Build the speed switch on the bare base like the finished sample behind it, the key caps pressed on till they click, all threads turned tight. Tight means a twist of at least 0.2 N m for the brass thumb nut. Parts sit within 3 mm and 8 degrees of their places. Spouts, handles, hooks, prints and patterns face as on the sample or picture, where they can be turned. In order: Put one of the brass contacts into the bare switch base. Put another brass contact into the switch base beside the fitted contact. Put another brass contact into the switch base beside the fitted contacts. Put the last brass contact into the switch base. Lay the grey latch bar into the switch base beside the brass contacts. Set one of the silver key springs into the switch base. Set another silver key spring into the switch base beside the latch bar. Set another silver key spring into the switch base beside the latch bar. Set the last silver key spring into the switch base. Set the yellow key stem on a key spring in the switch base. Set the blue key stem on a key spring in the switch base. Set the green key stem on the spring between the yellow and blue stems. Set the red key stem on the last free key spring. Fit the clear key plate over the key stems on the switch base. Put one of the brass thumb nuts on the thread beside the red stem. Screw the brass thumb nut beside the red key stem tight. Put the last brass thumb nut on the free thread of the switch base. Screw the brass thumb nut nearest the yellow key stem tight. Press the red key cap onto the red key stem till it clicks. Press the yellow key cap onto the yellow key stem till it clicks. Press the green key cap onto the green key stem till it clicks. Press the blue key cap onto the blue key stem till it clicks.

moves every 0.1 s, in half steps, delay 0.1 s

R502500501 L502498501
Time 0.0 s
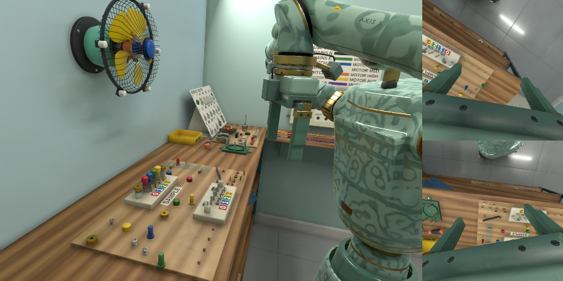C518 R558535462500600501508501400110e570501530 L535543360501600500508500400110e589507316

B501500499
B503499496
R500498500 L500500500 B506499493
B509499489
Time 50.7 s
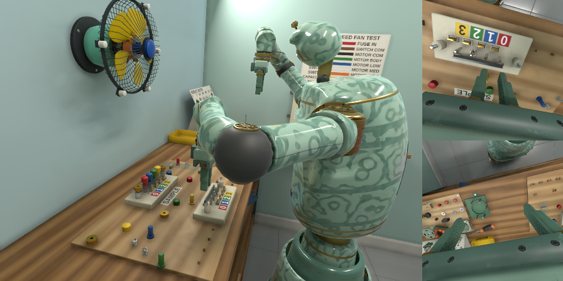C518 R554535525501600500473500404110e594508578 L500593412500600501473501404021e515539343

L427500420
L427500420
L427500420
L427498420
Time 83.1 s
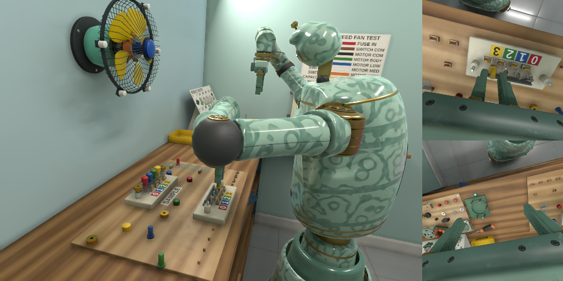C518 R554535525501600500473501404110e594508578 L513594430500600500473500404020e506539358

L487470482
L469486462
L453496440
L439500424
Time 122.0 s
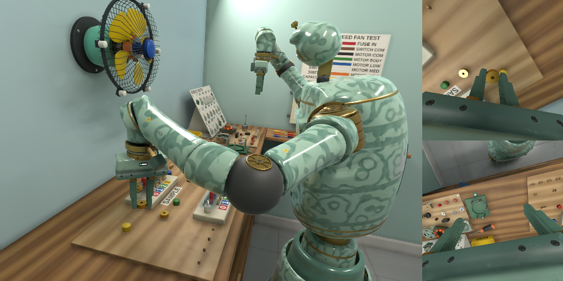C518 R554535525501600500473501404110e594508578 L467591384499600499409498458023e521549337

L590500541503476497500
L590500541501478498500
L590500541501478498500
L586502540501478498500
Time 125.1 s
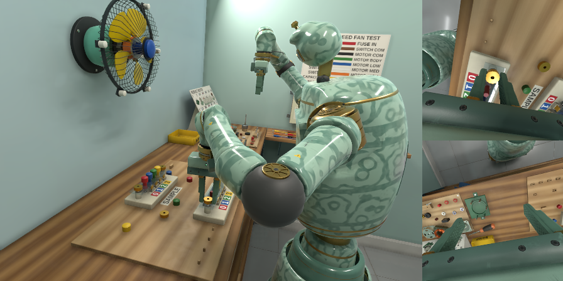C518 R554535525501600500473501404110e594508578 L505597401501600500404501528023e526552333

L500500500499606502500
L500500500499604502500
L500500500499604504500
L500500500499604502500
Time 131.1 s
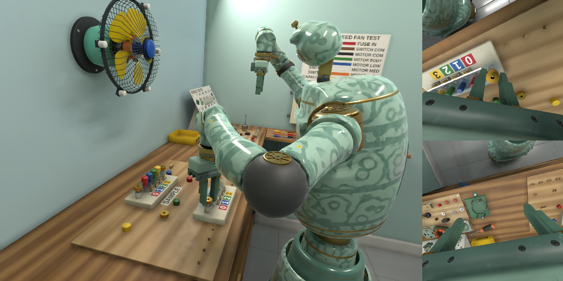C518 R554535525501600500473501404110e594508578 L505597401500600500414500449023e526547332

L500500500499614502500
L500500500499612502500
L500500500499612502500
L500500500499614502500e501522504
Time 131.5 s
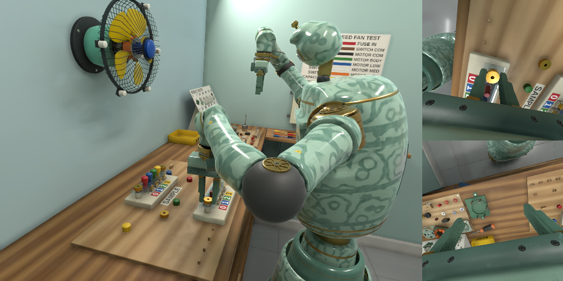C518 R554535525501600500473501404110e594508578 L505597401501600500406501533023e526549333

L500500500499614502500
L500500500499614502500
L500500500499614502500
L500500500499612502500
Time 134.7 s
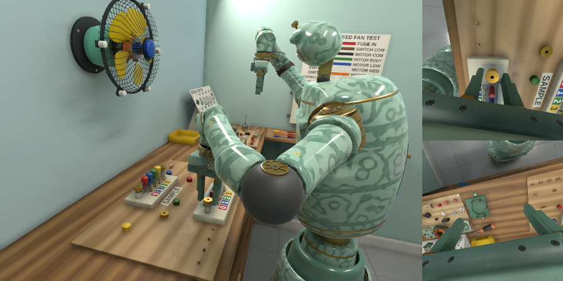C518 R554535525501600500473501404110e594508578 L504597401500600500407500536033e526550333

L500500500501386498500
L500498500501386498500
L502498501502388501500
L502500501502388501500
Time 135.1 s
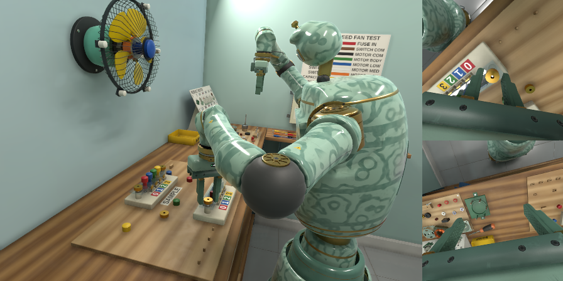C518 R554535525501600500473501404110e594508578 L505597401500600500412500452033e526547332

L500500500500386500500
L500498500501386498500
L500498500502388499500
L502498499502386501500
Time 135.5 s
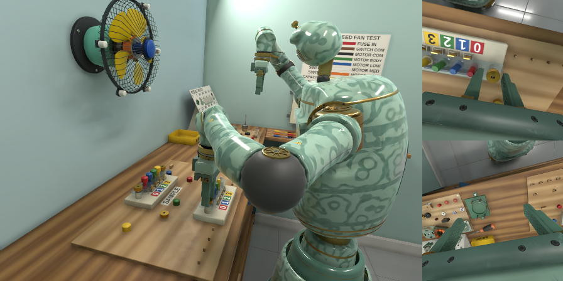C518 R554535525501600500473501404110e594508578 L504597401500600500480500402033e526545332

L502500499500394500500
L500500500500436500500
L500498500502478501467
hold
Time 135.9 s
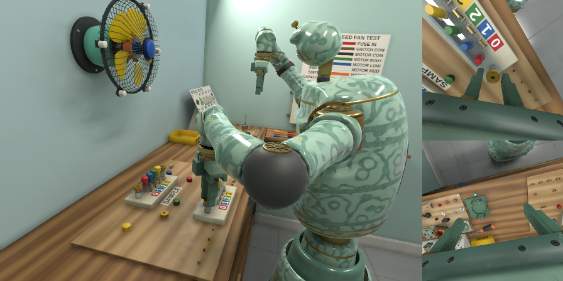C518 R554535525501600500473501404110e594508578 L504597401500600500541500409033e526543332

hold
hold
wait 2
L502500501500548500500
L502500501498598499500
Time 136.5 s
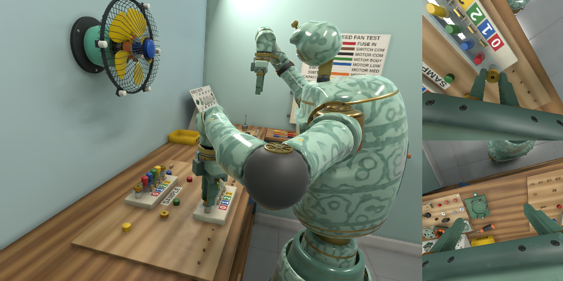C518 R554535525501600500473501404110e594508578 L505597401500600500541500409023e526543332

L502500501498612501500
L502500501499614502500
L500500500498614499500
L500500500498614499500
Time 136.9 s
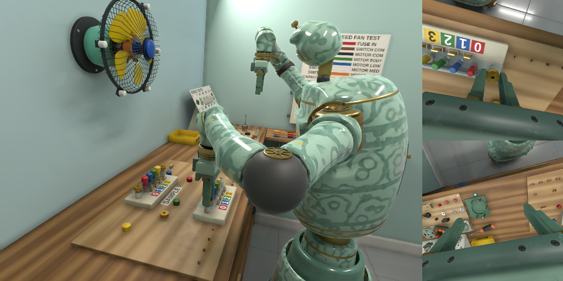C518 R554535525501600500473501404110e594508578 L505597401500600500463500407023e526545332

L500500500499614502500
L500500500499612502500
L500500500498612501500
L500500500498614501500
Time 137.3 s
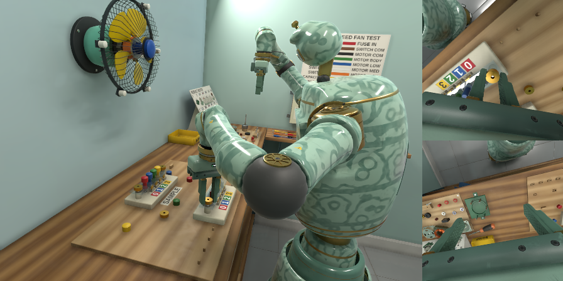C518 R554535525501600500473501404110e594508578 L505597401501600500405501469023e526547332

L500500500499614502500
L500500500499614502500
L500500500499614502500
L500500500499614502500
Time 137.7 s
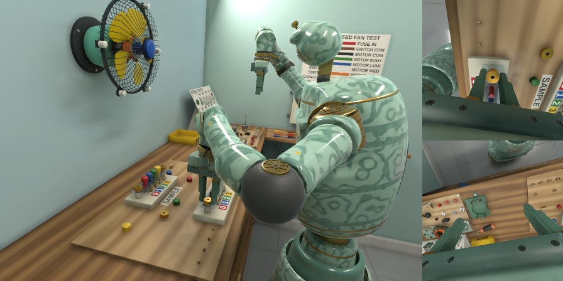C518 R554535525501600500473501404110e594508578 L505597401501600500415501553023e526550333

L500500500499612502500
L500500500499612502500e501522502
L500500500499614502500
L500500500499614502500
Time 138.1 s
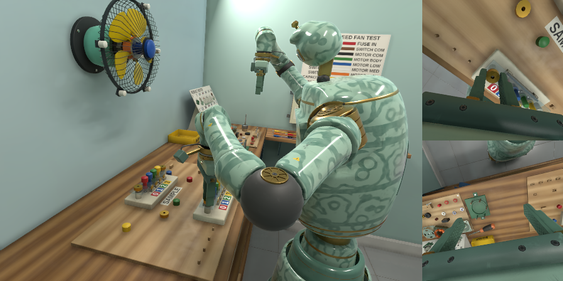C518 R554535525501600500473501404110e594508578 L505597401501600500485500599023e526554333

L500500500499614502500
L500500500499614502500
L500500500499614502500
L500500500499612502500e504532509
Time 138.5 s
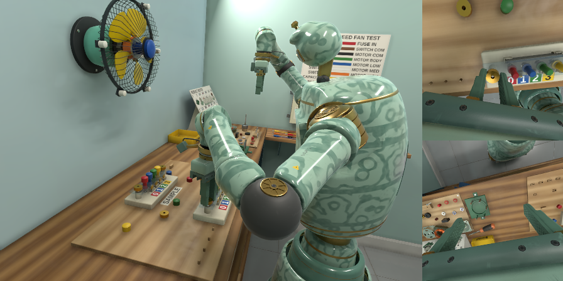C518 R554535525501600500473501404110e594508578 L505597401500600500567500574023e527558334

L500500500499612502500
L500500500499606502500
L500500500499566502500
L500500500499522502510
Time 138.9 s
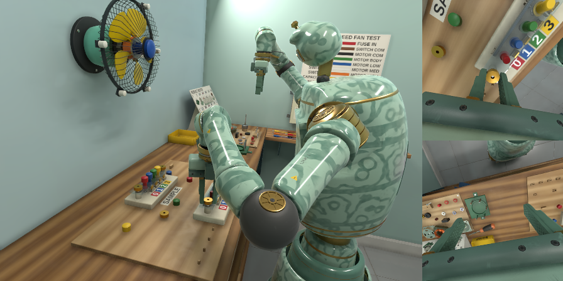C518 R554535525501600500473501404110e594508578 L505597401501600500600499499023e527564336

hold
L502500501499492502500
L502498501500452500500
L500498500500408500500
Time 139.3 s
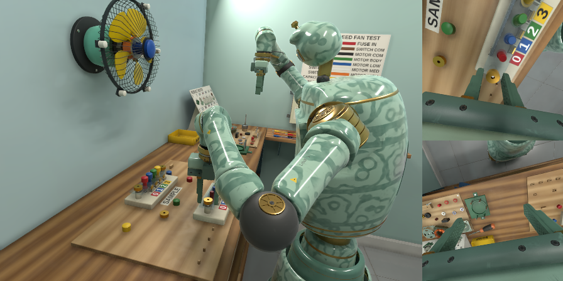C518 R554535525501600500473501404110e594508578 L505597401500600500600500492033e527564336

L500500500500388500500
L500498500502386501500
L500498500502388501500e500482494
L502498501502388501500
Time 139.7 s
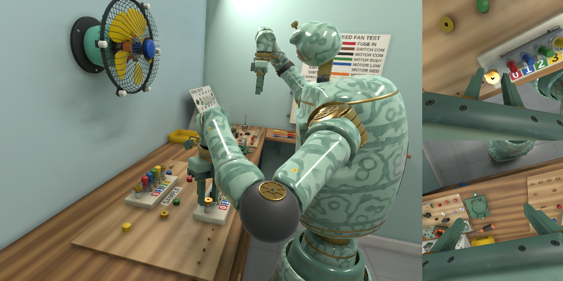C518 R554535525501600500473501404110e594508578 L504597401500600500577500564033e527558334

L502500501500386500500
L500500500500386500500
L500498500502386501500
L502498499502388499500
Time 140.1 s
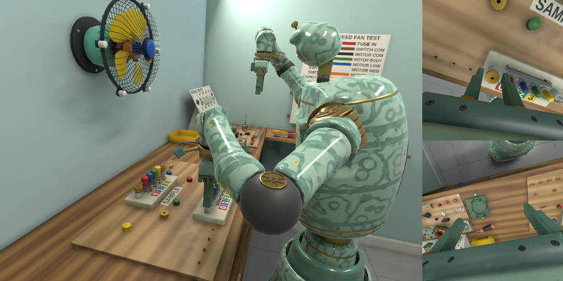C518 R554535525501600500473501404110e594508578 L504597401500600500500500600033e526554333

L502498499502388499500
L500498500500386500500
L500500500500386500500
L502500501502388501500
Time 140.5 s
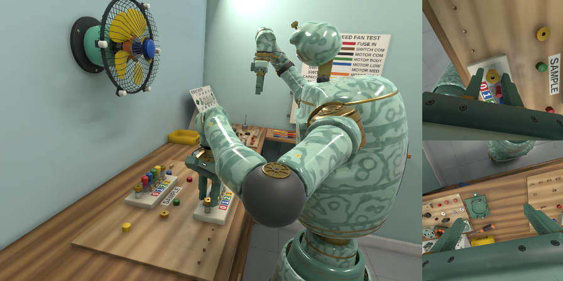C518 R554535525501600500473501404110e594508578 L505597401500600500423500564033e526550333

L502498501502388501500
L500498500501386498500
L500500500501386498500
L500500500502386501500
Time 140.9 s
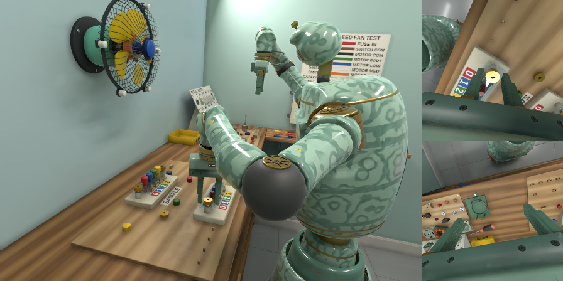C518 R554535525501600500473501404110e594508578 L505597401500600500401500483033e526548332

L501498498502388501500
L502498501502388499500
L502498501501386498500
L500500500500386500500
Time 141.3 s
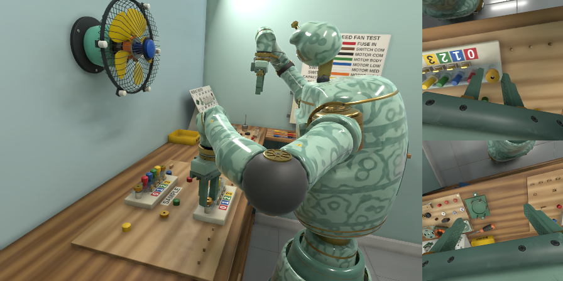C518 R554535525501600500473501404110e594508578 L505597401500600500450500414033e526545332

L500500500502386501500
L502498501502394501500
L502498501500436500500
L502500501500480500467
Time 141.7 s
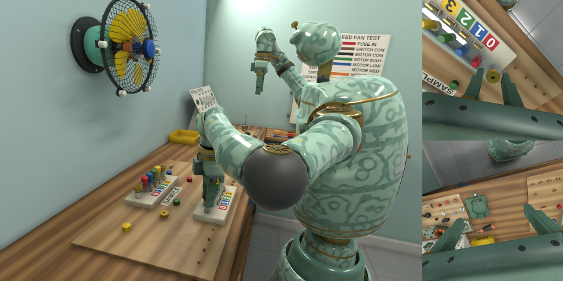C518 R554535525501600500473501404110e594508578 L504597401500600500532500405033e526543332

hold
L500498500
hold
hold
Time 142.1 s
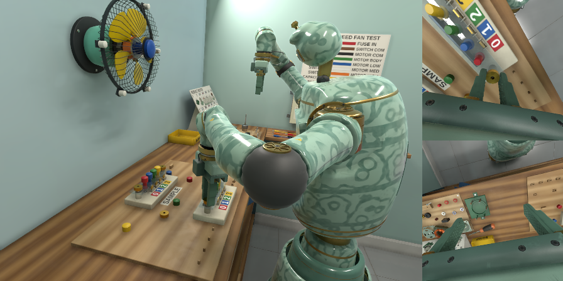C518 R554535525501600500473501404110e594508578 L505597401500600500540500409023e526543332

hold
L500498500500548500500
L500498500500596500500
L500498500500612500500
L500498500500614500500
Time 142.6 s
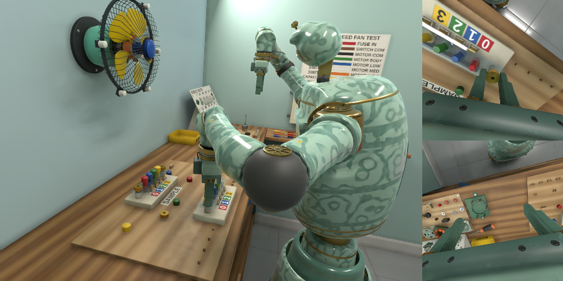C518 R554535525501600500473501404110e594508578 L505597401500600500495500400023e526544332

L500498500498614499500
L500498500498612501500
L500498500499612502500
L500498500499614502500
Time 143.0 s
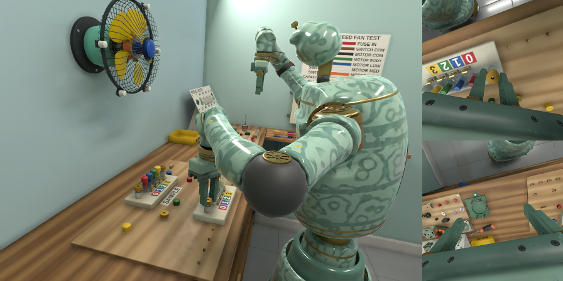C518 R554535525501600500473501404110e594508578 L505597401500600500420500440023e526546332

L500498500499614502500
L500498500499614502500
L500498500499614502500
L500498500499614502500
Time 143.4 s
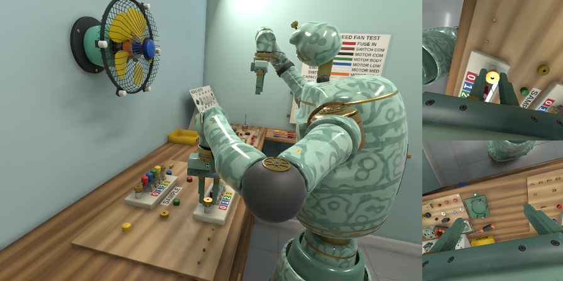C518 R554535525501600500473501404110e594508578 L505597401501600500403501523023e526549332

L502498501499614504500
L502498501499614504500
L502498501499612502500
L502498501500612500500e501522502
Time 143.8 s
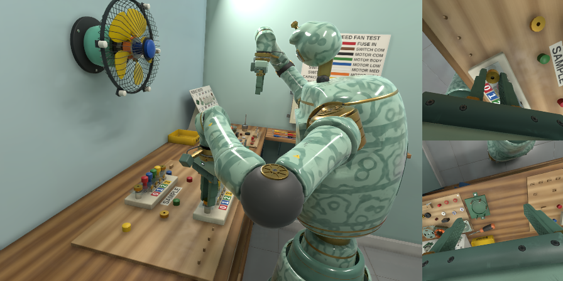C518 R554535525501600500473501404110e594508578 L504597401500600500455500589023e526551333

L502498501500614500500
L502498501499614502500
L502498501499614502500
L500498500500614500500
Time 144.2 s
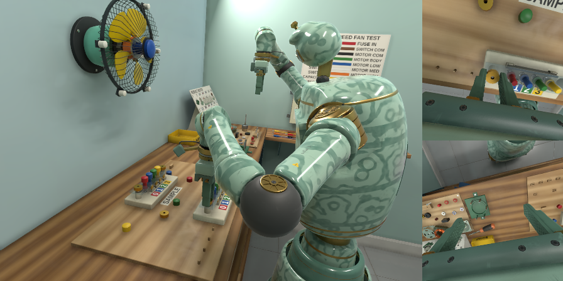C518 R554535525501600500473501404110e594508578 L504597401500600500539500592023e526556334

L501498498498612499500
L501498498498612501500
L501498498499614502500e504530509
L501498498499606502500
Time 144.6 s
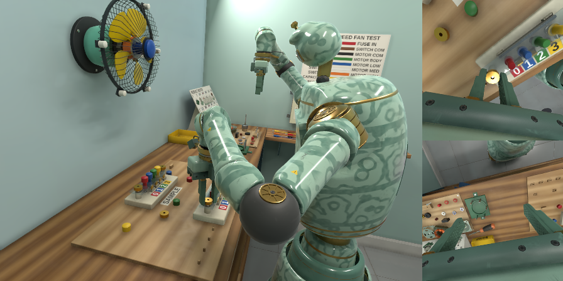C518 R554535525501600500473501404110e594508578 L505598401501600500596499529023e527560335

L500498500499564502500
L500498500499522502510
hold
hold
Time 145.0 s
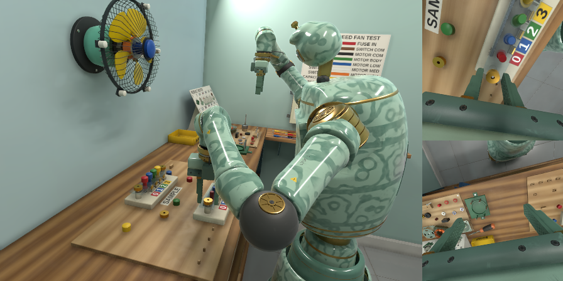C518 R554535525501600500473501404110e594508578 L505597401501600500599499489033e527564336

hold
L500500500500492500500
L500500500500452500500
L502500499500408500500
L502498499500390500500
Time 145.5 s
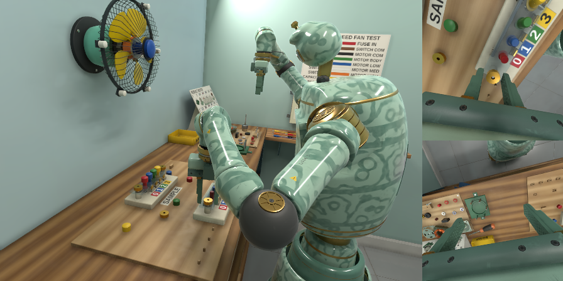C518 R554535525501600500473501404110e594508578 L504598401500600500600500505033e527563336

L500498500502386501500
L500498500502386501500
L502498501502388501500e499486498
L502500501500388500500
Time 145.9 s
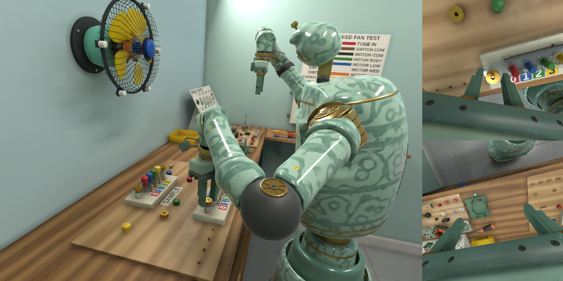C518 R554535525501600500473501404110e594508578 L504597401500600500561500579033e526557334

L502500501501386498500
L500498500502386501500
L500498500502386501500
L500498500502388499500
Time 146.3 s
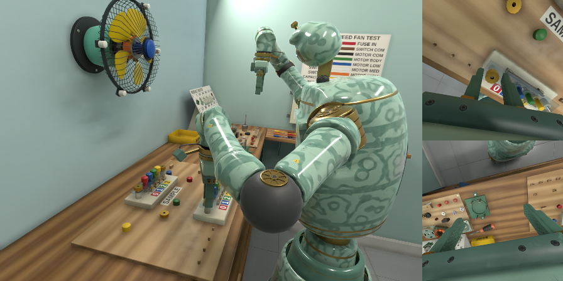C518 R554535525501600500473501404110e594508578 L505598401500600500479500598033e526553333

L500498500501388498500
L502500499500386500500
L502500501500386500500
L502498501502388501500
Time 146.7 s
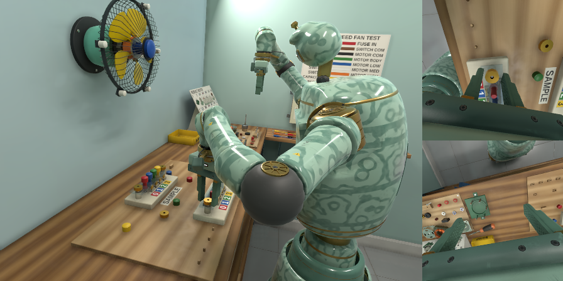C518 R554535525501600500473501404110e594508578 L504598401500600500411500546033e526550332

L500498500502388501500
L501500498501386498500
L500500500501386498500
L500498500502386501500
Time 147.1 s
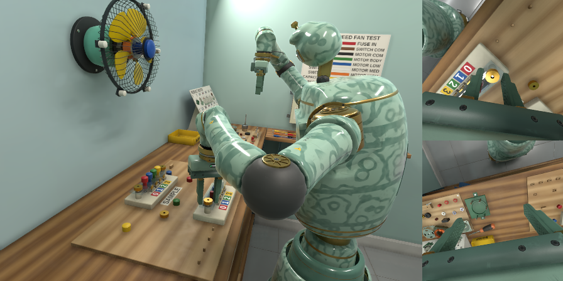C518 R554535525501600500473501404110e594508578 L505598401500600500408500462033e526547332

L502498501502386501500
L502498499501388498500
L500498500501388498500
L500500500502386501500
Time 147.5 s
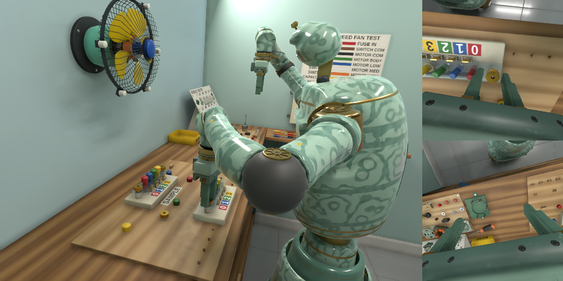C518 R554535525501600500473501404110e594508578 L505597401500600500470500405033e526545332

L502500501502394501500
L502498501500436500500
L500498500500478500467
hold
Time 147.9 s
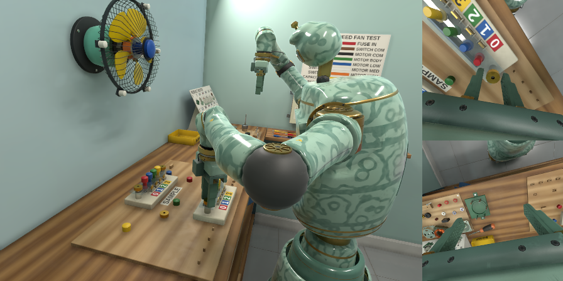C518 R554535525501600500473501404110e594508578 L505597401500600500539500408033e526543332

hold
hold
hold
hold
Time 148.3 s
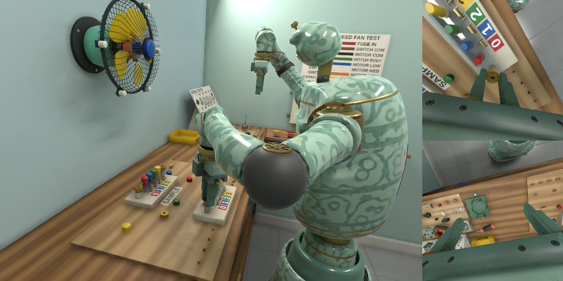C518 R554535525501600500473501404110e594508578 L504597401500600500541500409023e526543332

L502500501500548500500
L502500501500598500500
L502500501499612502500
L502500501499612502500
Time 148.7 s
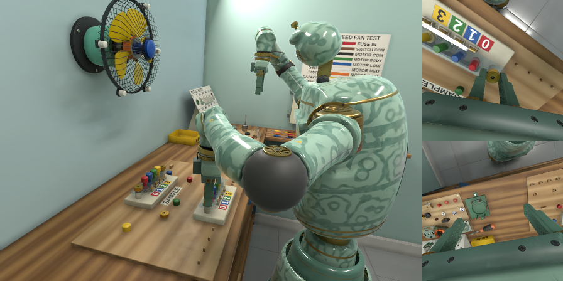C518 R554535525501600500473501404110e594508578 L504597401500600500495500400023e526544332

L502500501498614499500
L500500500498614499500
L500500500498614501500
L500500500499614502500
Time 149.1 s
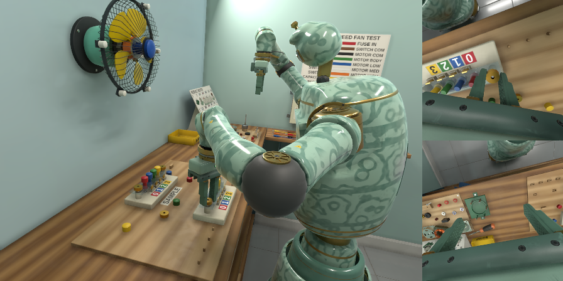C518 R554535525501600500473501404110e594508578 L505597401500600500420500440023e526546332

L500500500499612502500
L500500500499612502500
L500500500499614502500
L500500500499614502500
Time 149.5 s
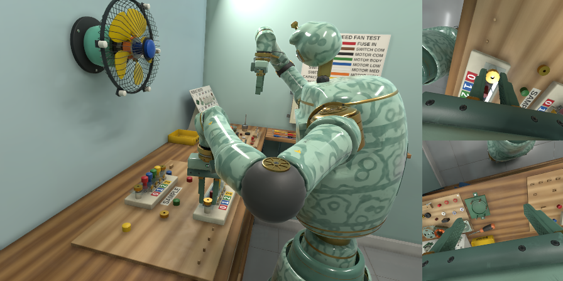C518 R554535525501600500473501404110e594508578 L505598401501600500402501522023e526549332

L500500500499612504500
L500500500499612504500
L500500500499614502500
L500500500499614502500
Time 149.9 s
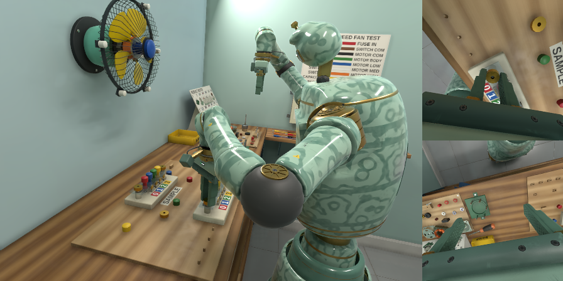C518 R554535525501600500473501404110e594508578 L505598401501600500454500589023e526551333

L500500500499614502500
L500500500499614502500e503524503
L500500500500612500500
L500500500500604500500
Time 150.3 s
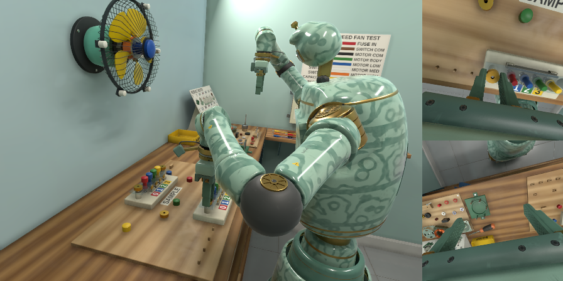C518 R554535525501600500473501404110e594508578 L505598401500600500539500592023e526555333

L500500500499564502500
L500500500499522502510
hold
hold
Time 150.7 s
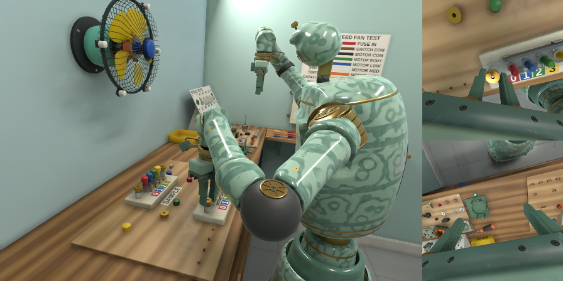C518 R554535525501600500473501404110e594508578 L504598401500600500571500570034e527558334

L502498501500500500500
L502498499500492500500
L501500498500454500500
L500500500500416500500
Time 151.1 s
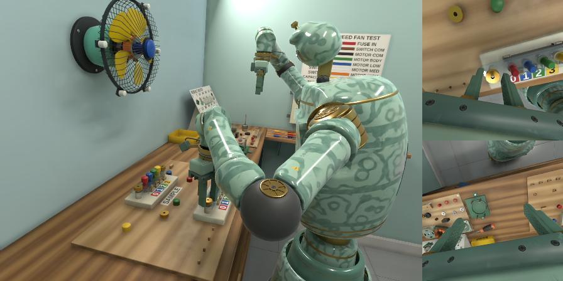C518 R554535525501600500473501404110e594508578 L505598401500600500566500575033e527558334

L500498500500398500500
L502498501502394501500
L502500501502394501500
L500500500501394498500
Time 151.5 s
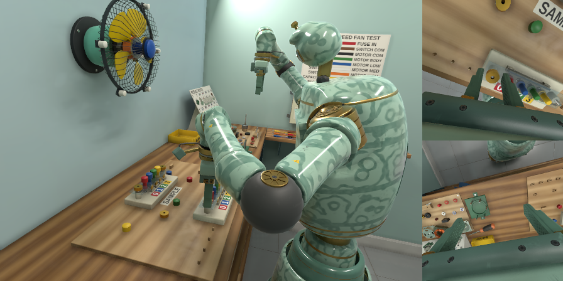C518 R554535525501600500473501404110e594508578 L505598401500600500495500600033e526554333

L500498500501394498500
L502498501502394501500
L502498499502394501500
L501500498500394500500
